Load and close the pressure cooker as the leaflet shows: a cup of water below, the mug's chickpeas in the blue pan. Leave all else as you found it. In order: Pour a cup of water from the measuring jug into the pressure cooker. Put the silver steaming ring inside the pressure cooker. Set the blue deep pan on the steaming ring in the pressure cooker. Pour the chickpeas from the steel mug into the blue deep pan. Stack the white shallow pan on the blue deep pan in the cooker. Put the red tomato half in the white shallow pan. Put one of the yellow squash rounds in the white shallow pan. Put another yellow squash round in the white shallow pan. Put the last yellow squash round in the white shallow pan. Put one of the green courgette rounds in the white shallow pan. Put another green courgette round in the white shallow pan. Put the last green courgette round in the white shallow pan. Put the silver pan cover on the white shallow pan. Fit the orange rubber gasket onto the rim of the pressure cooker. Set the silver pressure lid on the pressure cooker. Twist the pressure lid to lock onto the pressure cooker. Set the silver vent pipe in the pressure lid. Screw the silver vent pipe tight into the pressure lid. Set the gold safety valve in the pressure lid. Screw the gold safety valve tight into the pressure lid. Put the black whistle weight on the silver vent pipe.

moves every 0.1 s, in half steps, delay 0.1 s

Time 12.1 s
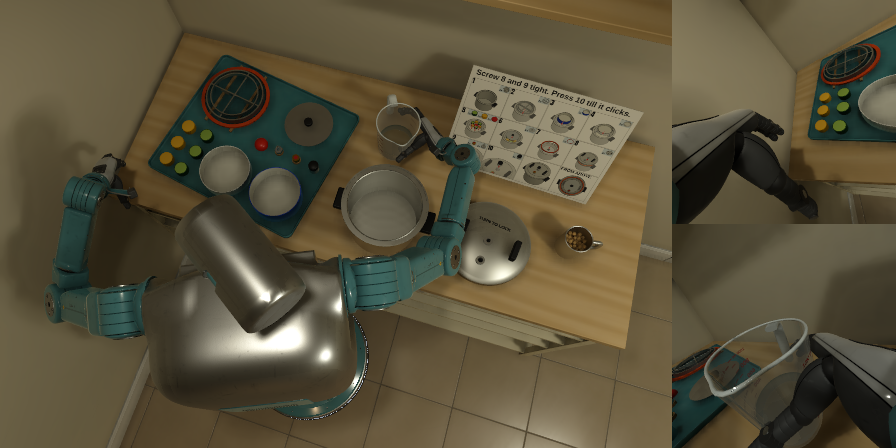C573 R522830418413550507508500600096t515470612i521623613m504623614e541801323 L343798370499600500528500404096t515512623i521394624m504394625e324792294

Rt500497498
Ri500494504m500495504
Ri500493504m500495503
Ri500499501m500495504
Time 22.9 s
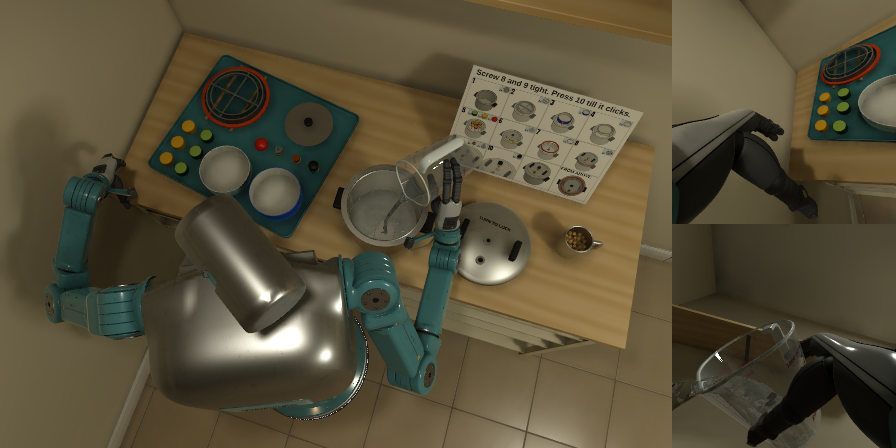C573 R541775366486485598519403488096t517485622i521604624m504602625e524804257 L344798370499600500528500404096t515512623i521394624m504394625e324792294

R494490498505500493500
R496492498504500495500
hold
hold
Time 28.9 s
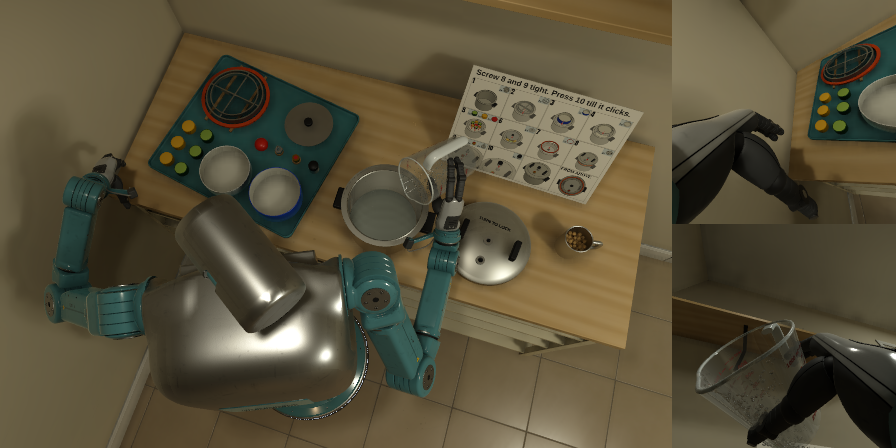C573 R543780368488494599530405498096t517485622i521604624m504602625e523804255 L344798370499600500528500404096t515512623i521394624m504394625e324792294

R522534514477502529500
R521532513477502529500
R519528512477500529500
R516522513477500529500
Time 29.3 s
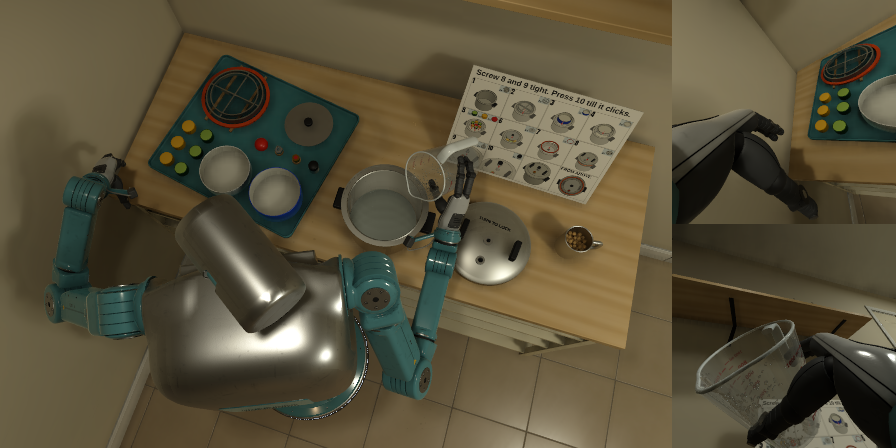C573 R548787371488508599550414512096t517485622i521604624m504602625e521804254 L344798370499600500528500404096t515512623i521394624m504394625e324792294

R515518517479500530500
R513514516479502530500
R511512515479502530500
R511510515481500531500
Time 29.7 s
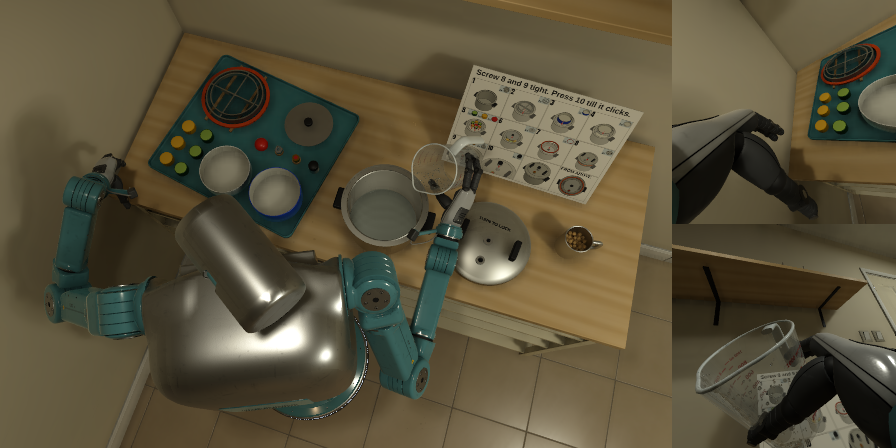C573 R551792374485521597567430525096t517485622i521604624m504602625e520804254 L344798370499600500528500404096t515512623i521394624m504394625e324792294

R510510517481500531500
R509510519481498531500
R503508523479494530500
R494504530479486526500
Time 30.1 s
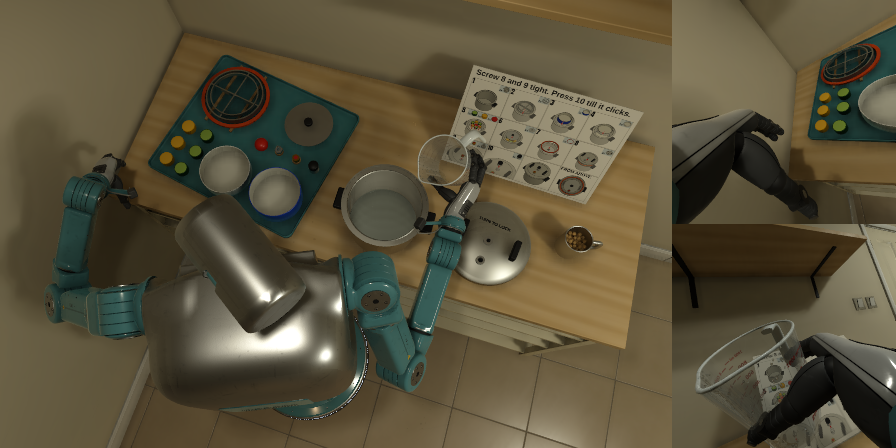C573 R552794378478531593581452535096t517485622i521604624m504602625e518808259 L343798370499600500528500404096t515512623i521394624m504394625e324792294

R487498538481480520500
R477494545484472513500
R469490548488468508500
R467490547489466506500
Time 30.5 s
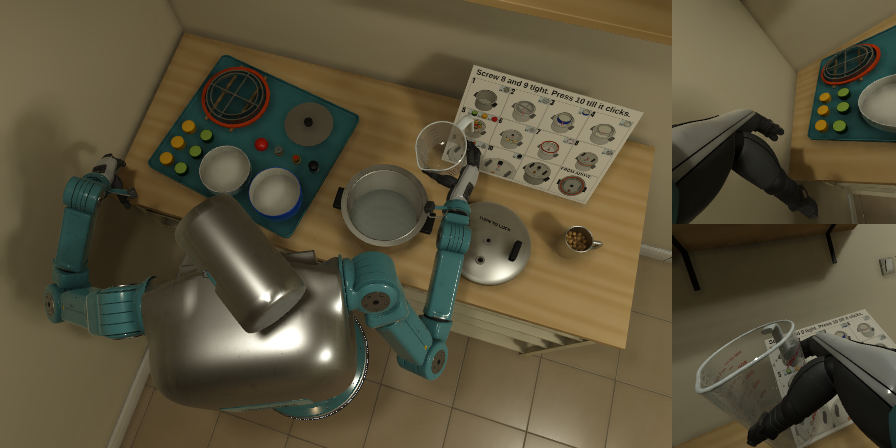C573 R547794387456539581577470557096t517485622i521604624m504602625e535804267 L344798370499600500528500404096t515512623i521394624m504394625e324792294

R467490549489464506500
R467492549490464504500
R467496549490464504500
R464504550489464506500
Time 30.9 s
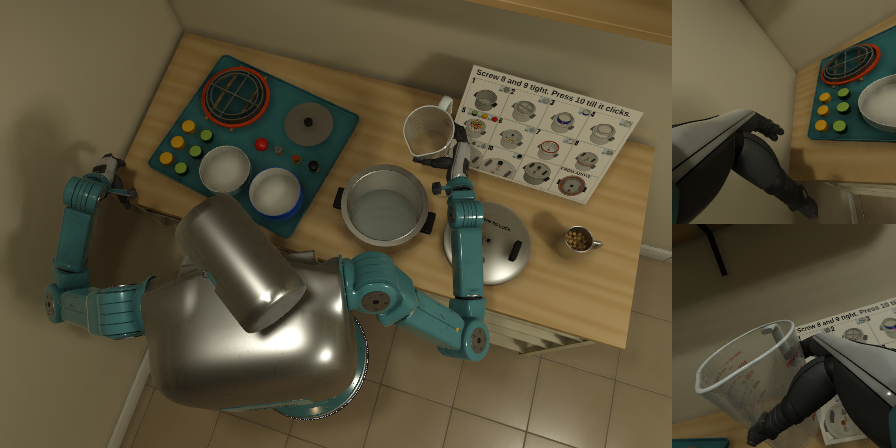C573 R540793396437542565562477575096t517485622i521604624m504602625e551795274 L344798370499600500528500404096t515512623i521394624m504394625e324792294

R464514550489464506500
R468532552489466506500
R470548551489468506500
R466564551489466506500
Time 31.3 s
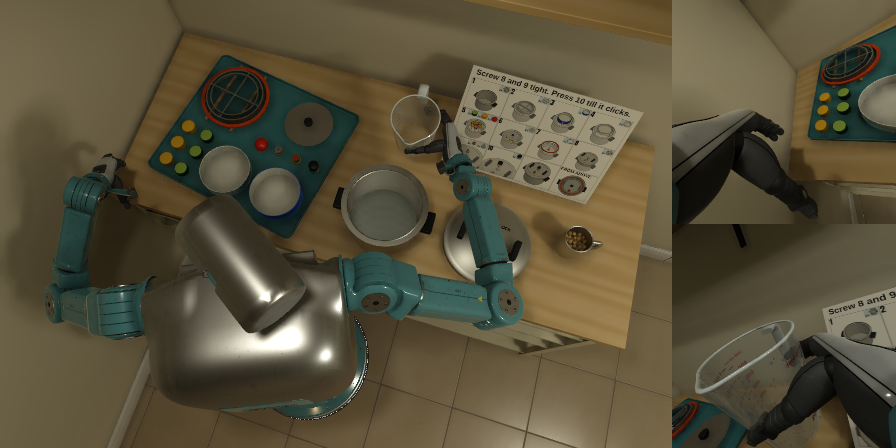C573 R532798406421544543542487590096t517485622i521604624m504602625e567780289 L343798370499600500528500404096t515512623i521394624m504394625e324792294

R462576549491466507500
R466582546491468505500
R468582541492472503500
R477574529495480502500
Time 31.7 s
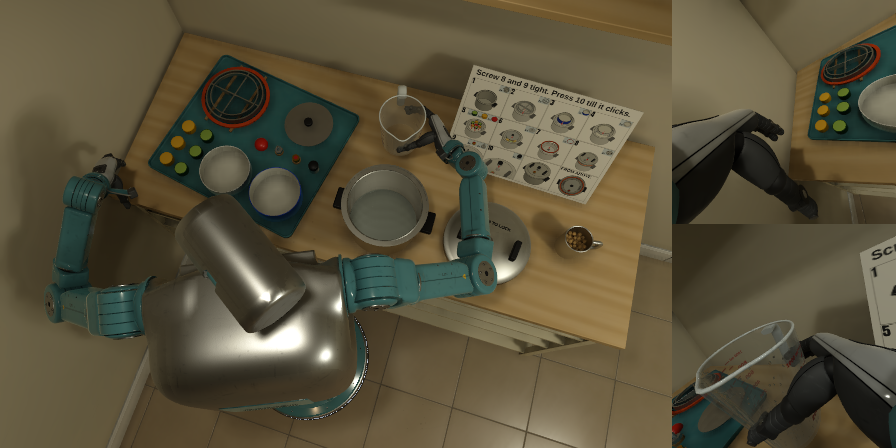C573 R524817416411542517517495599096t517485622i521604624m504602625e555793313 L344798370499600500528500404096t515512623i521394624m504394625e324792294

R487562516497490501500
R495546507498496499500
R499532502
R500516500
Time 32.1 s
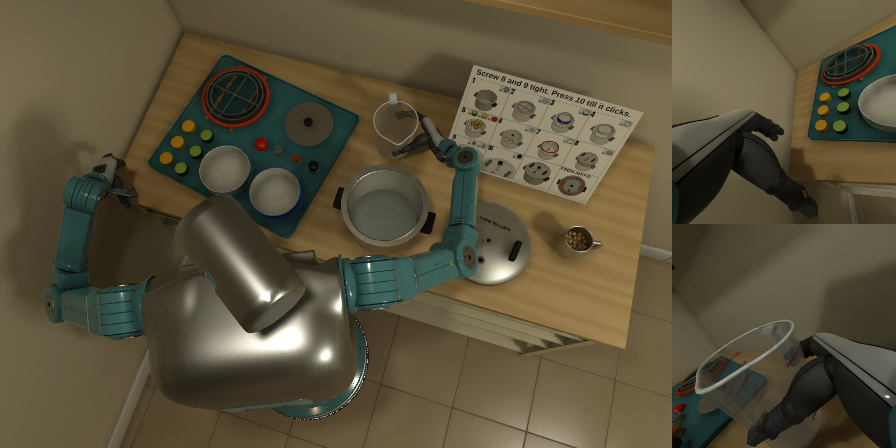C573 R522826418410542511511497599096t517485622i521604624m504602625e549796319 L343798370499600500528500404096t515512623i521394624m504394625e324792294

hold
hold
hold
hold
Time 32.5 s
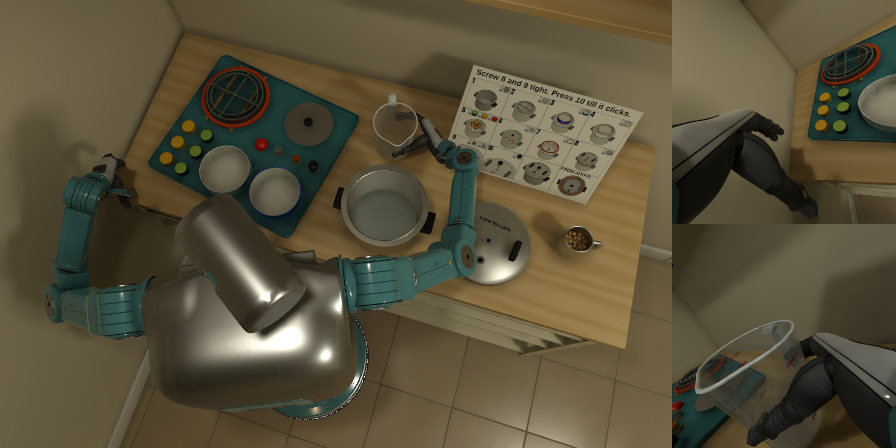C573 R522828418410542512511497599096t517485622i521604624m504602625e548797320 L343798370499600500528500404096t515512623i521394624m504394625e324792294

hold
hold
R500502500
R500504500
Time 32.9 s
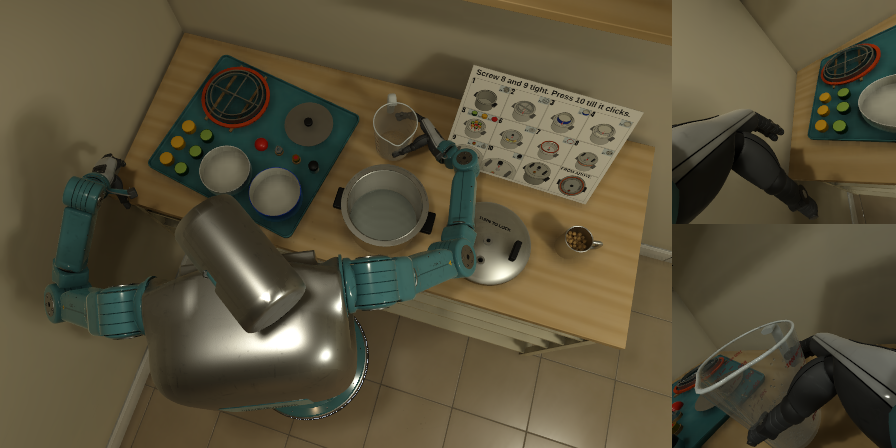C573 R522828418410543512511497599096t517485622i521604624m504602625e548797319 L343798370499600500528500404096t515512623i521394624m504394625e324792294

R500504500
R500504500
R500506500
R500510500
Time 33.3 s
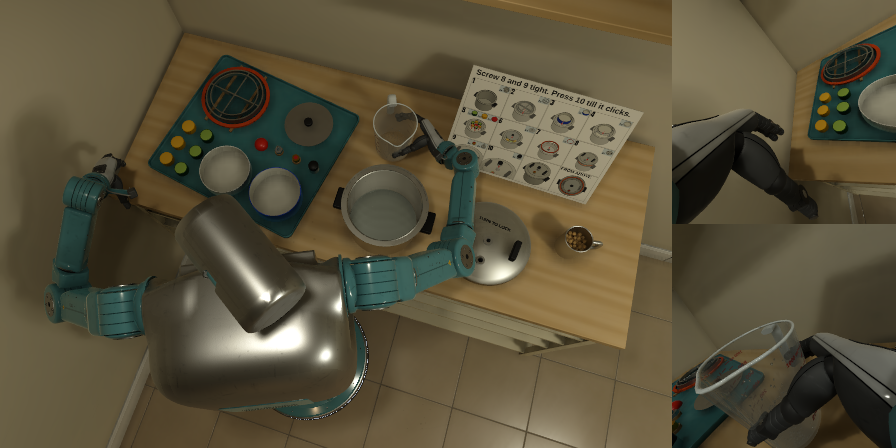C573 R522829418410543512511497599096t517485622i521604624m504602625e548797320 L343798370499600500528500404096t515512623i521394624m504394625e324792294

R499510502
R499508502
R500508500
R501510498
